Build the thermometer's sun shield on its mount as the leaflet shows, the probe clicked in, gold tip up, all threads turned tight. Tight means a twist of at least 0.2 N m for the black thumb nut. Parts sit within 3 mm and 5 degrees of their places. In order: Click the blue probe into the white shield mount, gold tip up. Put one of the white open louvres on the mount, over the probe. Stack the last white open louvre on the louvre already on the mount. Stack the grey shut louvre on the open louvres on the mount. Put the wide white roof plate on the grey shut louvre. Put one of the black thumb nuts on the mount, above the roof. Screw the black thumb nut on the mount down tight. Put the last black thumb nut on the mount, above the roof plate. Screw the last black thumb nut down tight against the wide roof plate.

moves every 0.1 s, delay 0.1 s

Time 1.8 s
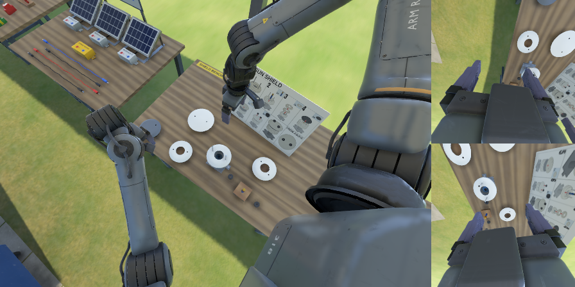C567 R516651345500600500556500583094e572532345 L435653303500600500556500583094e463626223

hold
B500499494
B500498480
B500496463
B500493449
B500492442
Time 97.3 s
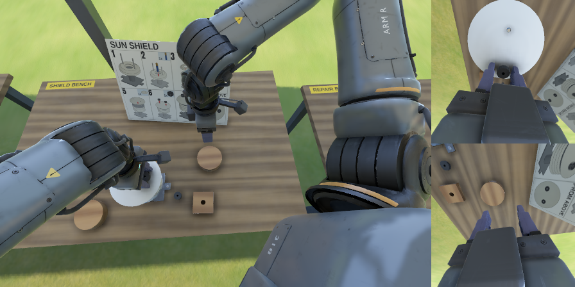C567 R493629314500600500492500600060e554539349 L450633277500600500489500599037e442517215

L500500500500442500500e487512499
L500500500500442500500
L500500500500442500500
L500500500499442500500
L500500500499442500500
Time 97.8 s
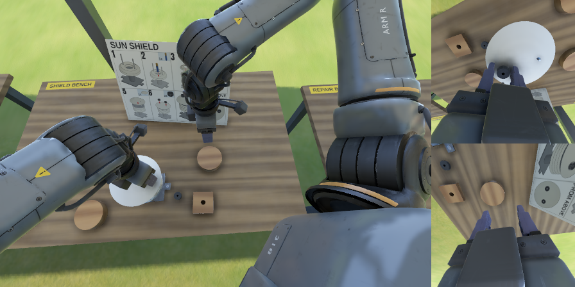C567 R493630314500600500492500600060e554539349 L450633277500600500405500533037e434525213

L501500500500442500500e491513499
L500500500500442501500
L500500500500442501500
L500500500500442500500
L500500500500442500500e492513499
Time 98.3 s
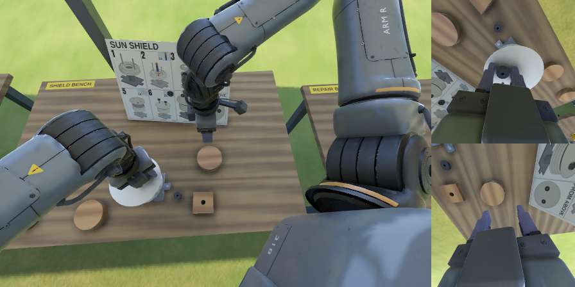C567 R493630314500600500492500600060e554539349 L450632277500600500430500429037e428533212

L500500500500442500500
L500500500500442500500e495511500
L500500500500442500500e499502500
L500500500500442500500e500501501
L501500500500442500500e501499501
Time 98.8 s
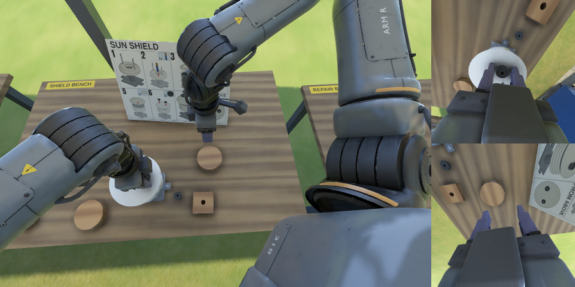C567 R493630314500600500492500600060e554539349 L450632277500600500533500406037e425538212

L500500500500442500500e501500501
L500500500500446500462e502497500
L500500500500466500500
hold
hold
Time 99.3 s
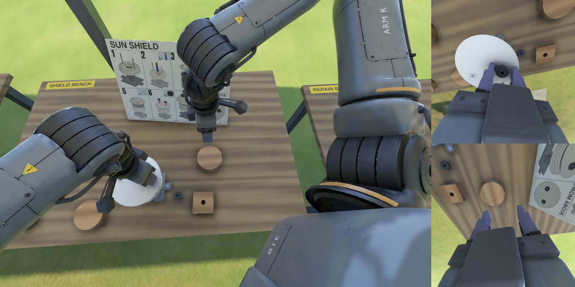C567 R493629314500600500492500600060e554539349 L450632277500600500593500464037e425537212

L500500500500500500500
hold
L501500500500504500500
L501500500500525500500e504491500
L501500500500547500500
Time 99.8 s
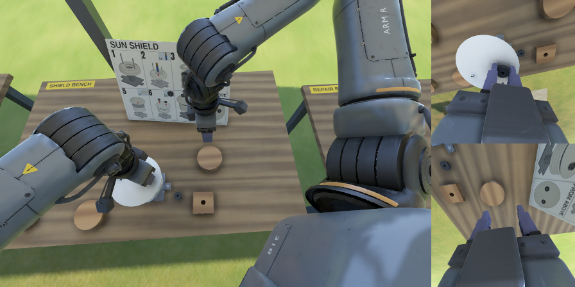C567 R493629314500600500492500600060e554539349 L450632277500600500590500457026e425538212

L501500500500557500500
L501500500500558500500e509485501
L501500500500559500500
L502500499500559500500
L502500499500558500500e512484501
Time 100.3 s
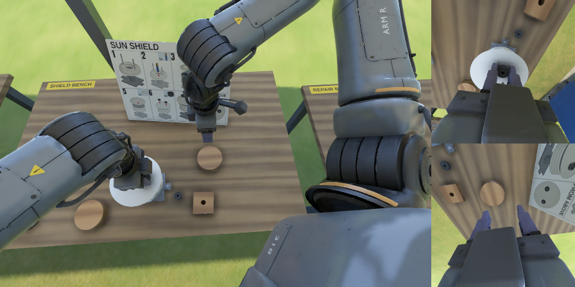C567 R493630314500600500492500600060e554539349 L450632277500600500504500400026e430530212

L502500499499558500500
L501500499499558500500
L501500499500558500500e514485502
L501500499500558500500
L501500498499559500500
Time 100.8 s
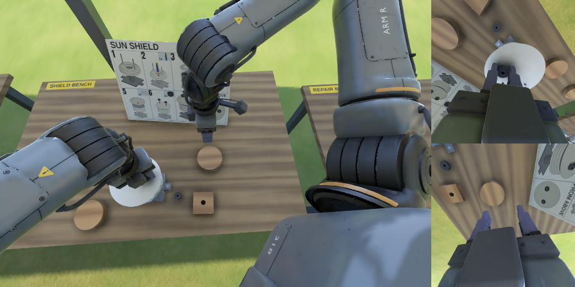C567 R493630314500600500492500600060e554539349 L450632277500600501412500453026e436522213

L501500498499559500500e518486504
L501500498499558500500
L501500498500558500500
L500499498500558500500
L500499498499558501500e509494502
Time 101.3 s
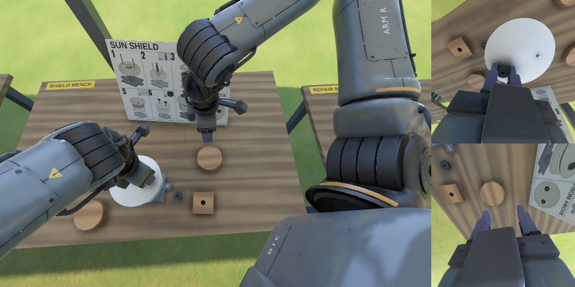C567 R493629314500600500492500600060e554539349 L450632277500600501420500559026e445515215

L500499499500558501500e502499501
L500499499500558500500e499500500
L500499499500558500500
L500499499500558500500
L500499499500554500500
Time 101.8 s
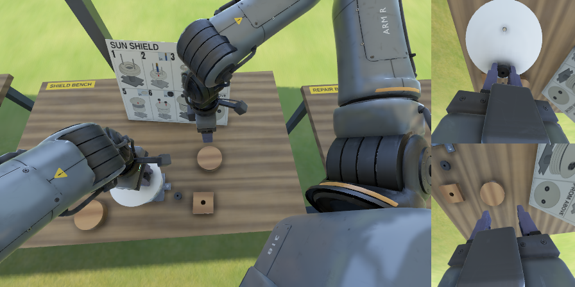C567 R493630314500600500492500600060e554539349 L450633277500600500519500598026e448513216

L500499499500534500500
hold
hold
L500499500500500500500
hold
L500499500500499500511
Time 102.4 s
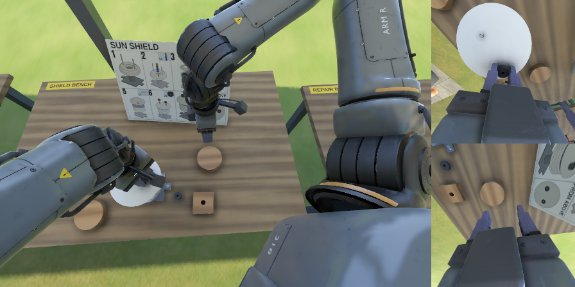C567 R493630314500600500492500600060e554539349 L450633277500600500557500582026e453511218

hold
hold
hold
hold
hold
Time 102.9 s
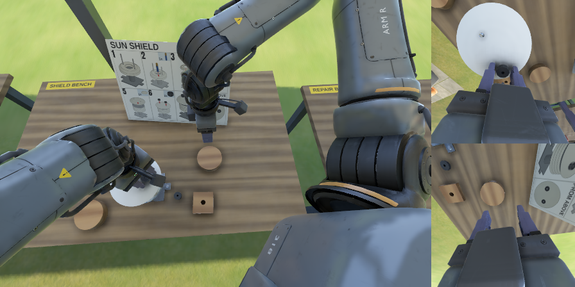C567 R493630314500600500492500600060e554539349 L450632277500600500556500583037e453511217

L500500500500496500500e493503498
L500500500500475500500e479511495
L500500500500453500500
L500500500500444500500
L500500500500442500500
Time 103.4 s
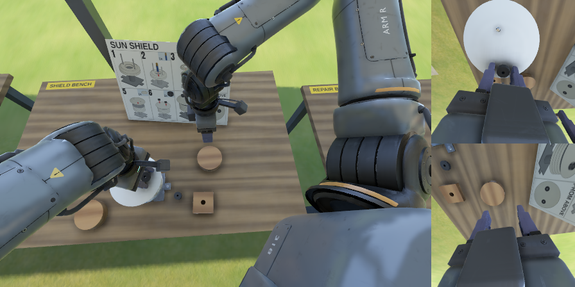C567 R493630314500600500492500600060e554539349 L450632277500600500511500599037e446514215

L500501500500442500500
L500501500500442500500
L500500500500442500500
L500500500500442500500e489512498
L500500500500442500500
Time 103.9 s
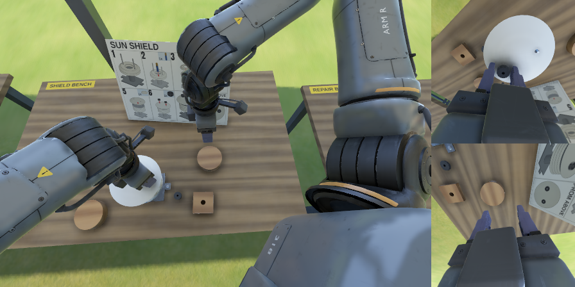C567 R493630314500600500492500600060e554539349 L450632277500600500415500553037e436522213

L501500500500442500500
L500500500500442500500
L500500500499442500500
L500500500499442500500e492513501
L500500500500442500500
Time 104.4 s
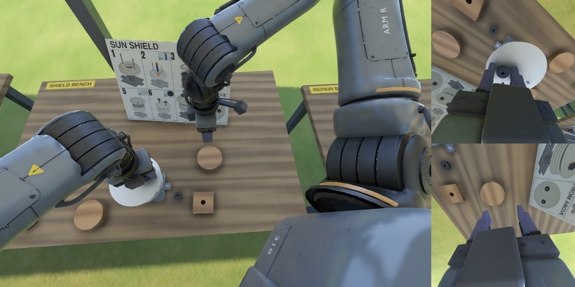C567 R493629314500600500492500600060e554539349 L450632277500600500415500447037e429530212

L500500500500442500500e494509499
L500501500500442500500
L501500500500442500500e495510500
L500500500500442500500
L500500500499442500500e496509501
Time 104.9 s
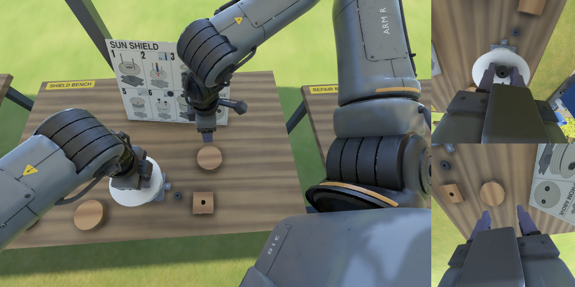C567 R493630314500600500492500600060e554539349 L450632277500600500512500401037e426536212

L500500500499442500500e500501501
L500500500500442501500e501498500
L500500500500446500463e500500500
R500500500 L500500500500466500500
hold
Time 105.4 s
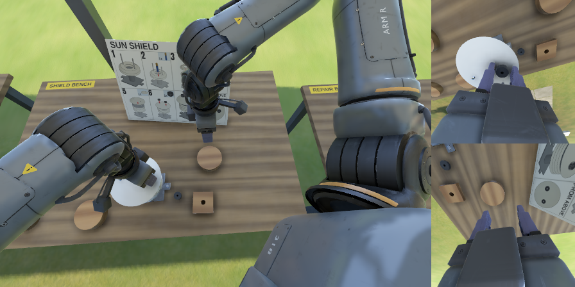C567 R493630314500600500492500600060e554539349 L450632277500600500592500460037e425539212

hold
L500500500500500500500
hold
L501500500500504500500
L501500500500525500500e504492500
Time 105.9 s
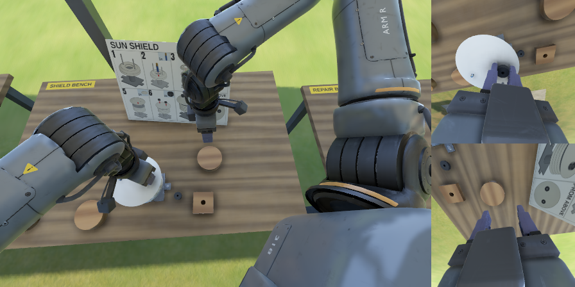C567 R493630314500600500492500600060e554539349 L450632277500600500593500463026e425539212

L501500500500547500500
L501500500500557500500e508485500
L501500499500558500500
L501500499500558500500
L501500499499559500500e511484502
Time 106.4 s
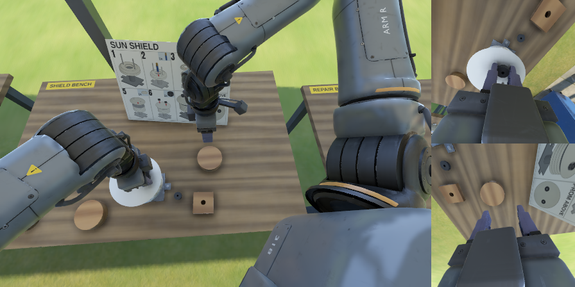C567 R493630314500600500492500600060e554539349 L450632277500600500526500404026e428533212

L501500499499558500500
L501500499500558500500e513484502
L501500499500558500500
L501500499500559500500
L501500499500559500500e515485503
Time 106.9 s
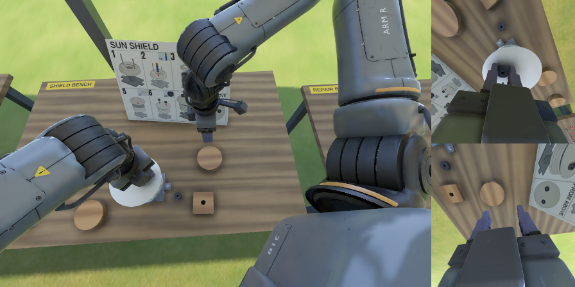C567 R493630314500600500492500600060e554539349 L450632277500600500424500435026e434524213

L501500499500558500500
L501500499500558500500
L501500499500558500500
L501500499500558500500e519486504
L500500499500558500500
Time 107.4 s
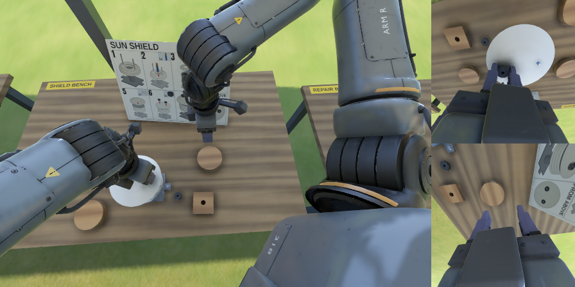C567 R493630314500600500492500600060e554539349 L450632277500600500408500540026e442517215

L500500499500559500500e510493502
L500500499500558500500e502499500
L500500499500558500500e501499500
L500500499500558500500e501499500
L500500499500558500500
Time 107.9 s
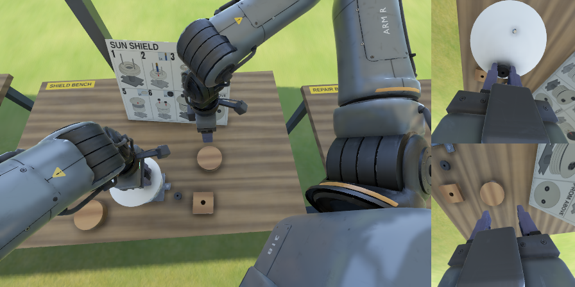C567 R493630314500600500492500600060e554539349 L450633277500600500496500600026e447514216

L500500499500554500500
L500500499500533500500
L500500499500512500500
hold
hold
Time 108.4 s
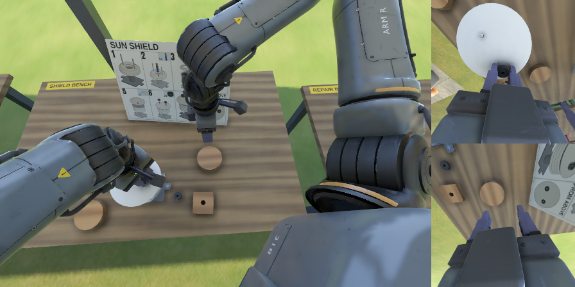C567 R493630314500600500492500600060e554539349 L450633277500600500557500582026e451512217

L500500499500499500511
hold
hold
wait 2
L500499501
L500499501501495500500
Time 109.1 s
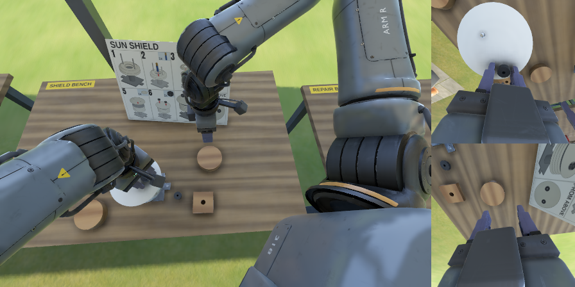C567 R493630314500600500492500600060e554539349 L450633277500600500557500582037e451512217

L500500501500475500500e485508496
L500501500500453500500e473516494
L500500500500443500500
L500500500500442500500
L500500500500442500500
